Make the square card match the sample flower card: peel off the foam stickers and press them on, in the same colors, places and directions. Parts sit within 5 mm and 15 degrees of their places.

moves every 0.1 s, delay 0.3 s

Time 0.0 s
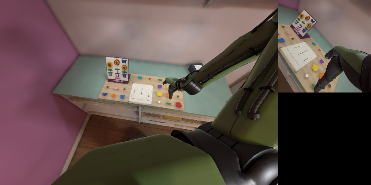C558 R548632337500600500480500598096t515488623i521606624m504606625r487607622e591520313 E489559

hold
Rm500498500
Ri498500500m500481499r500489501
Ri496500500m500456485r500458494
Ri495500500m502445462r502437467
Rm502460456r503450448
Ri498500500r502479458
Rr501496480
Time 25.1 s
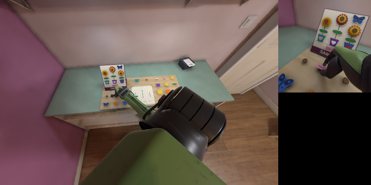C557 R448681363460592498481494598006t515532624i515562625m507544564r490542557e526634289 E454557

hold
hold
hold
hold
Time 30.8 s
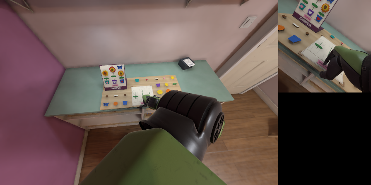C557 R512682340495600494481505598014t515527624i515567625m506543574r490540566e582614282 E454557

R502489499501498498500i500506501
R509485506503496495500
R519488513504493491500i500501500
R527492520505493488500
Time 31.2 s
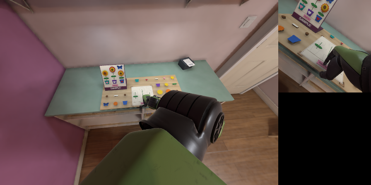C557 R513682340495600494480505598015t515526624i515568625m506544574r490540566e583614282 E454557

R532495525505494486500i500499500
R536498528505495485500
R538499530504496484500
R538499531504497485500
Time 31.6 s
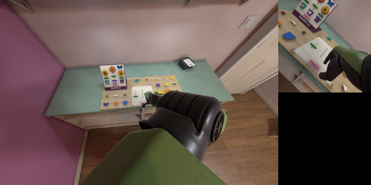C557 R520677346507600500473502596020t515523624i515572625m506544575r490540566e588606291 E454557

R539500531504499486500
R539500532504500487500
R539500532504501488500
R539500531503502489500
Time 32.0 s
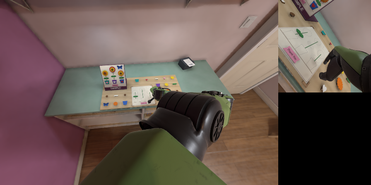C557 R537676359529596507467503594020t515523624i515571626m506544575r490540566e592597301 E454557

R540499531503503490500
R540499531504504492500
R540499532504505493500
R540500532504506495500
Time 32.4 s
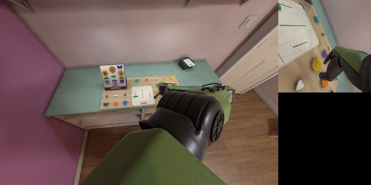C557 R555676372545588511469504595020t515523624i515571626m506544575r490540566e592591307 E454557

R540500531504506497500
R536501527504507499500
R530503523504507501500
R522505517503506503500
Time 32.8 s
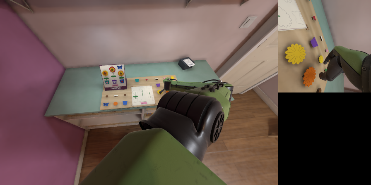C557 R573677385555583512476502597020t515523624i515571626m506544575r490540566e590590311 E454557

R515506512503505504500
R508503506
hold
hold
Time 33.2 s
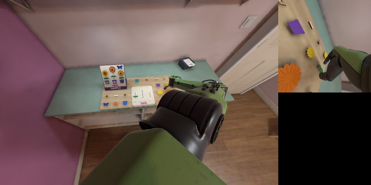C557 R586679395555583511486497599020t515523624i515571626m506544575r490540566e587594312 E454557

hold
hold
hold
R500507500500501501500t500508500i500491500
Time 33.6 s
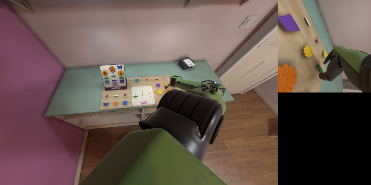C557 R588680397554584511488495599020t515523624i515571626m506544575r490540566e586595313 E454557

R500514500499502503500t500511500i500487500
R500511500500502502500t500511500i500488500
Rt501504500i501493499
Rt502500500
Rt502505498i501492497m500500499r500500499
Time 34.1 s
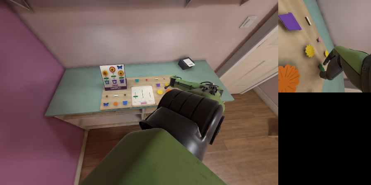C557 R588683397552585509490495599010t515529624i515564626m506544575r490540566e584598312 E454557

Rt503510497i502488496m500500497r500500497
Rt503513496i502486495
R500499500m500500497r500500497
R500498500m500500497r500500497
Rt502510497i502489496m500500497
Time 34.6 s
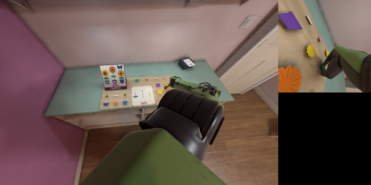C557 R588684397552585509491495599004t513532624i516558625m506544573r490540564e584598312 E454557

R500497500t501506499i501493498m500500497r500500497
Rt501505499i501494499m500500497
R499497499i501494498m500500497r500501498
R499498499m500500497
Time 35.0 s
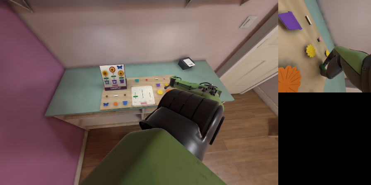C557 R588684397552585509491495599004t514532624i516558625m506544569r490540560e584598312 E454557

R500498500500499499500r500502499
R500496500r500501500
R499493500500499498500
R500490499500499498500
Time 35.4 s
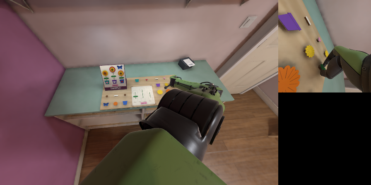C557 R588682397552585510491495599005t514531624i516558625m506545566r490541558e585597312 E454557

R500489499501499498500
R500493500
hold
hold
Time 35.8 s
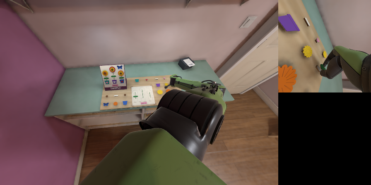C557 R589679397554583511489495599005t514531624i516558625m506544565r490542558e586594313 E454557

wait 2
R500499499
R496499498500499500500t500504499i500496499m500500501
R491498495499497499500i500497499r500500501
R484497491499496500500m500499502r500499502
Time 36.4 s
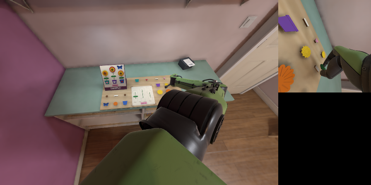C557 R589678397555583511489494599005t514531624i516558625m506544565r490542558e587593313 E454557

R478496488499496501500
R471497484498495503500
R464498480498494505500
R459499476498495507500
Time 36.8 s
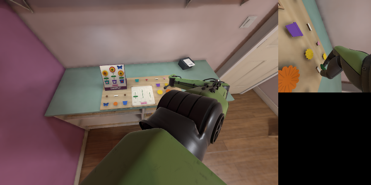C557 R584677394554583512484496599005t514531624i516559625m506544567r490541560e588591313 E454557

R457499475498496509500
R457500475498497511500
R458501475498498513500
R458501475498499514500t500503499m500500501r500500501
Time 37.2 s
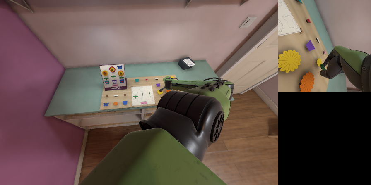C557 R567676386546588514477497597005t514531624i516559625m506543567r490541560e591588312 E454557

R458500475498500515500
R460500476498501516500
R463501478497503517500
R468504481497504516500
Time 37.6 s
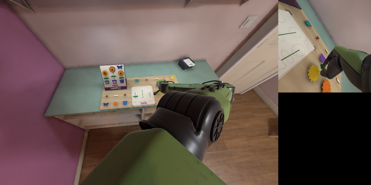C557 R548676375528595512475495597005t514531624i516559625m506543568r490541561e592590309 E454557

R474507485497505514500
R482510489497506511500
R490512493498506508500
R495511496498505506500
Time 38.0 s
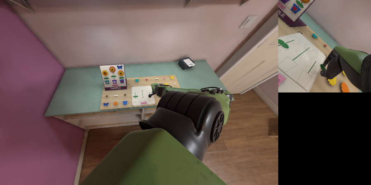C557 R532677366505600508481493598005t513531624i516558625m506543568r490541561e591595304 E454557

R497509498
R498506500499501501500
hold
R499500500500500500500
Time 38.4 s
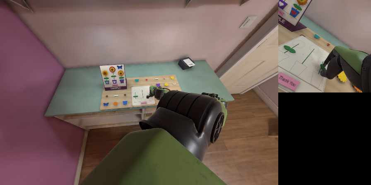C557 R528682364495600505490495599005t513531624i516558625m506543568r490541561e588602298 E454557

hold
hold
R500501499t500502500i500498500
Rt501500500i500499500
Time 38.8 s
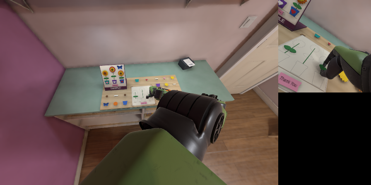C557 R527683364494600505491495599005t513531624i516558625m506543568r490541561e587604297 E454557

R500501500t500498500i500501500
R500501500500500501500t500497500i500503500
Rt500496500i500504500
R500499500t500496500
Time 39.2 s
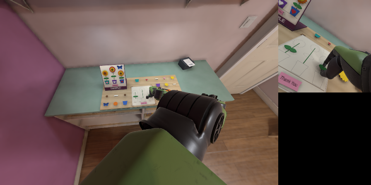C557 R527683363494600504491495599006t513531624i516559626m506543568r490541561e587604297 E454557

R500495498500499499500t500495500
R500490497t500497500i499503499
R500492498500499499500t501501501i499503500m500500502r500499503
R500497499r500499504
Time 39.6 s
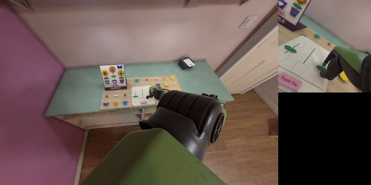C557 R527683363494600504491495599011t513527624i516563626m506544568r490541561e587604297 E454557

Rt502502500m500501503
Rm500500502r500500502
R500500499500500499500m500500502
R499501498499501493500m500500502r500500501
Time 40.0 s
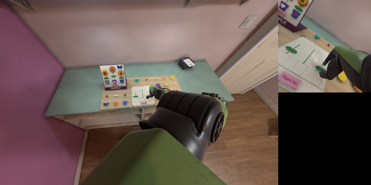C557 R527680363495600505489495599013t514527625i515566626m506543570r490540564e589602299 E454557

R498502496498501487500m500500502
R496502492496501484500m500500502
R495501490494501484500
R496505493495501491500
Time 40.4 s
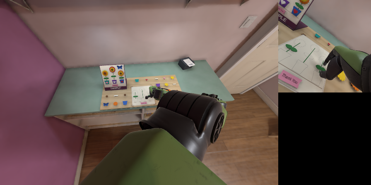C557 R527681362502600504490496599012t515528624i515566626m506544573r490540566e587603298 E454557

R498510497497501497500
R500508499
Ri500501500
R500507499499500500500
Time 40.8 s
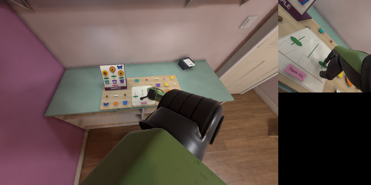C557 R526682359519598497491505599012t515528624i515566625m506543574r490540566e580613295 E454557

hold
R500505498t500495500i500506500
R500498498500499500500t500486500i501517500
R499490500501498499500t500486500i501521500
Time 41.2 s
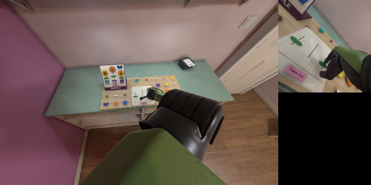C557 R526682359519598497491505599012t515528624i515566625m506543574r490540566e578614295 E454557

R493486510503498500500t500490500i500513500
R486488519503498500500i500502500
R480491529504498501500i499497500
R476494536504499502500
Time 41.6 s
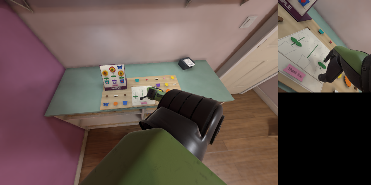C557 R526679359520598499489504599034t515515624i516583625m506544574r490540566e580612295 E454557

R475497540503500503500
R475498541503500503500
R475499541503500503500
R475499542502501503500
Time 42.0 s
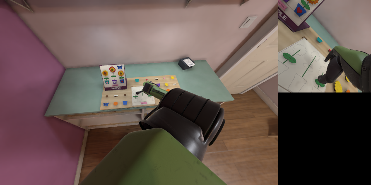C557 R517676373518598504488498599036t515512624i515582625m506544574r490540566e572616300 E454557

R474499541501501503500
R475500540501501503500
R480502535500501503500
R484505528
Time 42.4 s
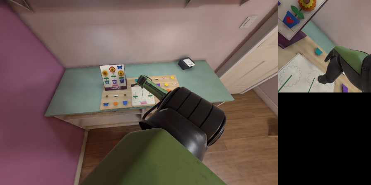C557 R505676391514599507489495599036t515512624i515582625m506544574r490540566e555621308 E454557

R489507521500500502500
R493507514499501502500
R497504507
R499501502
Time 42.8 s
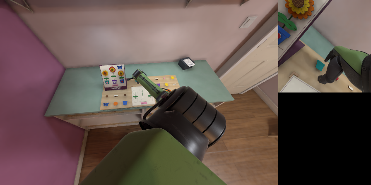C557 R496678404510599506490496599036t515512624i515582625m506544574r490540566e539621317 E454557

hold
hold
hold
hold
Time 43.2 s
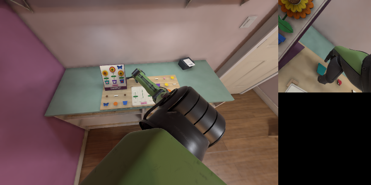C557 R495680407509599505491496599036t515512624i515582625m506544574r490540566e534620320 E454557

R501500500
hold
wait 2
R500507500t500508500i500491500
R500514500499500501500t500512500i500488500
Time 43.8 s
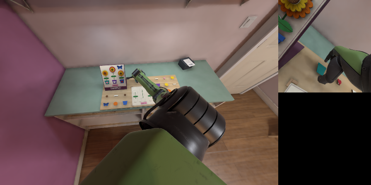C557 R495680407509599505491496599036t515512624i515582625m506544574r490540566e534620320 E454557

R499511500t500511500i501488500
Rt500501500i501499500
Rt501505499i501495499m500500499r500500499
Rt502510498i501490498m500500497r500500497
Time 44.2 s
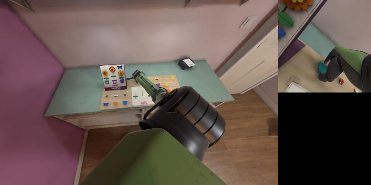C557 R495683407508600504491497600023t515520624i515573625m506543574r490540566e533620320 E454557

Rt502513497i501487497
Rm500500497r500500497
R501500500i501488498m500500497r500500497
R501499500m500500497
R501498501m500500497r500500497
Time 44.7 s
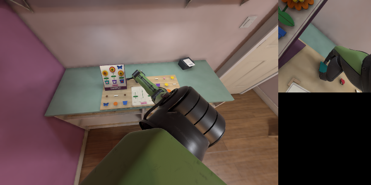C557 R495683407508600504491497600019t514523624i515569625m506544572r490540563e532620320 E454557

hold
R500497500t501512498i502488497m500500497r500501497
hold
R500498500t500512498m500500497r500501498
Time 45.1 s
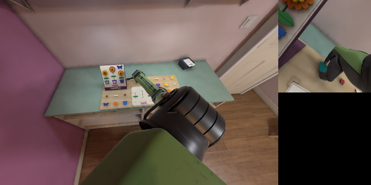C557 R495683407508600504491497600018t515523624i515569625m507544568r490540560e533620320 E454557

R500498500
R500495500
R500492499501500500500m500501499r500501499
R500490499501499499500
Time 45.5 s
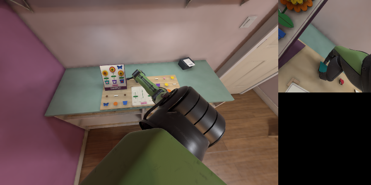C557 R495682407508600504491497600019t515523624i516569625m507544565r490541557e533620320 E454557

R500489499501499499500
hold
R500498500
hold
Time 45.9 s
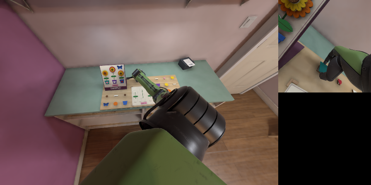C557 R495679407509599505490496599019t514523624i516569625m507544563r490542556e535620320 E454557

hold
R499498492501499501500t502509498i501491498r500501500
R499496483502498502500t501507499i500493499
R501496473503497503500t501506499i500495499
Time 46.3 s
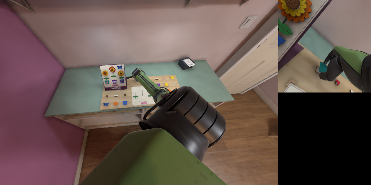C557 R495678407509599506490495599019t514523624i516569625m507545563r490542556e535620320 E454557

R501496465503496505500t500505499m500500501r500500501
R500498455503496507500t500504499i500496499m500500502r500499502
R499500448502496509500
R499501444500496511500t500503499i500497499m500500502r500499502
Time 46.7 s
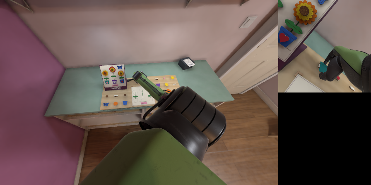C557 R495676399506599510487491599020t514523624i515570625m507545563r490543556e542622315 E454557

R499501443498497512500t500503500m500499502r500499502
R500503444496498512500m500499502r500499502
R500505447495500512500i501497500m500500502
R500508456494502511500r500500501
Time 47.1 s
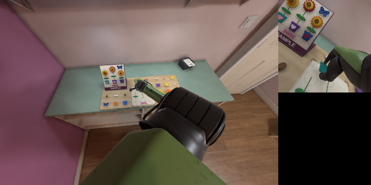C557 R495675377491599512483487598020t514522624i515570625m507544565r490542558e558623301 E454557

R499512466493503509500r500500501
R499514477494504507500
R500514487495504504500m500500501
R500509494497503502500t500502499
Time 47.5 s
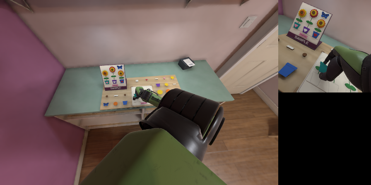C557 R495677357474597504485492599020t514522624i515570625m507544568r490541560e570621289 E454557

R500504497
R500501499r500500501
Rt500504500
hold
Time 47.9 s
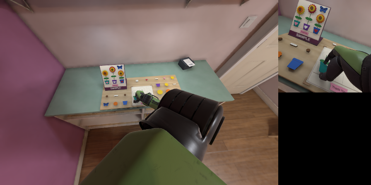C557 R494682352469595500491497600020t514522624i515570625m507544568r490541561e571622283 E454557

hold
hold
R499500500
hold
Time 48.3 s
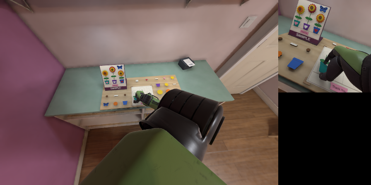C557 R494682352469595500491497600020t514522624i515570625m507544569r490541561e571622283 E454557

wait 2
Rt500502500i500498500
R500501500t500500499i500499500
Rt500498500i500501500
R500499499t500497500i500503500
R500494497500499500500t500496500i500504500
